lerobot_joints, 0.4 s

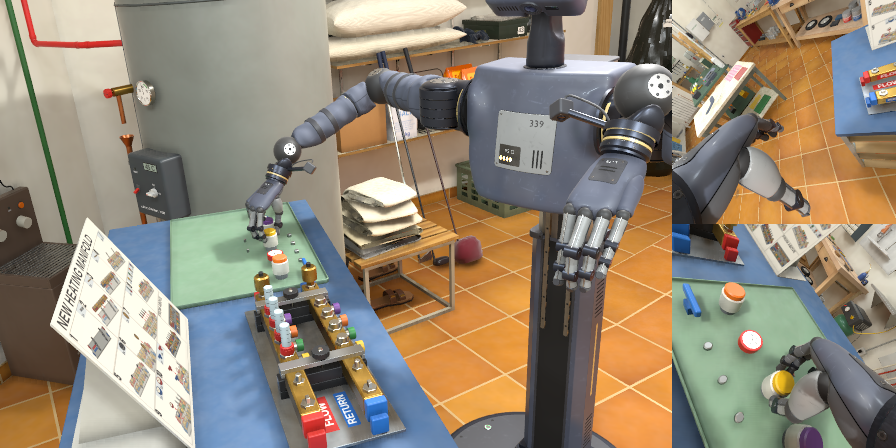R joints 89 118 -114 99 108 -32 -34, 299 -616 48, 0 0 -100, 100 2 0, 33, tips 15 22 124, 24 70 125, 6 70 125, -10 40 65, -21 39 59. L joints 81 68 -55 119 72 -91 46, 500 300 307, 0 0 -100, -100 0 0, 96, tips 15 12 123, 21 -106 124, 4 -106 125, -13 -107 122, -28 -104 102. Torso joints 736. Base. Camera 1231 609 682, -64 -67 -38, -70 71 -8
{"right_j1.pos": 89.4, "right_j2.pos": 118.0, "right_j3.pos": -113.6, "right_j4.pos": 99.0, "right_j5.pos": 108.1, "right_j6.pos": -32.3, "right_j7.pos": -34.2, "right_grip.pos": 35, "right_thumb_x.pos": 14.8, "right_thumb_y.pos": 22.0, "right_thumb_z.pos": 124.3, "right_index_x.pos": 23.8, "right_index_y.pos": 70.3, "right_index_z.pos": 125.5, "right_middle_x.pos": 6.4, "right_middle_y.pos": 70.3, "right_middle_z.pos": 125.1, "right_ring_x.pos": -9.8, "right_ring_y.pos": 40.0, "right_ring_z.pos": 65.3, "right_little_x.pos": -21.5, "right_little_y.pos": 39.3, "right_little_z.pos": 58.9, "left_j1.pos": 81.2, "left_j2.pos": 67.7, "left_j3.pos": -54.7, "left_j4.pos": 118.9, "left_j5.pos": 72.2, "left_j6.pos": -90.6, "left_j7.pos": 45.9, "left_grip.pos": 100, "left_thumb_x.pos": 15.1, "left_thumb_y.pos": 12.0, "left_thumb_z.pos": 123.1, "left_index_x.pos": 21.1, "left_index_y.pos": -105.7, "left_index_z.pos": 124.2, "left_middle_x.pos": 4.0, "left_middle_y.pos": -106.2, "left_middle_z.pos": 125.3, "left_ring_x.pos": -12.5, "left_ring_y.pos": -106.9, "left_ring_z.pos": 121.5, "left_little_x.pos": -28.1, "left_little_y.pos": -104.4, "left_little_z.pos": 102.2, "t1.pos": 735.8, "forward.pos": 0.0, "left.pos": 0.0, "turn_left.pos": 0.0}

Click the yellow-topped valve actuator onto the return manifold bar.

{"right_j1.pos": 87.5, "right_j2.pos": 119.3, "right_j3.pos": -108.9, "right_j4.pos": 101.0, "right_j5.pos": 106.9, "right_j6.pos": -35.0, "right_j7.pos": -31.8, "right_grip.pos": 17, "right_thumb_x.pos": 16.2, "right_thumb_y.pos": 40.6, "right_thumb_z.pos": 120.1, "right_index_x.pos": 22.7, "right_index_y.pos": 62.3, "right_index_z.pos": 123.5, "right_middle_x.pos": 6.2, "right_middle_y.pos": 61.2, "right_middle_z.pos": 122.1, "right_ring_x.pos": -9.8, "right_ring_y.pos": 40.0, "right_ring_z.pos": 61.1, "right_little_x.pos": -20.5, "right_little_y.pos": 39.3, "right_little_z.pos": 55.8, "left_j1.pos": 81.2, "left_j2.pos": 67.8, "left_j3.pos": -54.6, "left_j4.pos": 118.9, "left_j5.pos": 72.3, "left_j6.pos": -90.5, "left_j7.pos": 45.8, "left_grip.pos": 100, "left_thumb_x.pos": 15.1, "left_thumb_y.pos": 12.0, "left_thumb_z.pos": 123.1, "left_index_x.pos": 21.1, "left_index_y.pos": -105.7, "left_index_z.pos": 124.2, "left_middle_x.pos": 4.0, "left_middle_y.pos": -106.2, "left_middle_z.pos": 125.3, "left_ring_x.pos": -12.5, "left_ring_y.pos": -106.9, "left_ring_z.pos": 121.5, "left_little_x.pos": -28.1, "left_little_y.pos": -104.4, "left_little_z.pos": 102.2, "t1.pos": 735.8, "forward.pos": 0.1, "left.pos": 0.0, "turn_left.pos": 0.0}
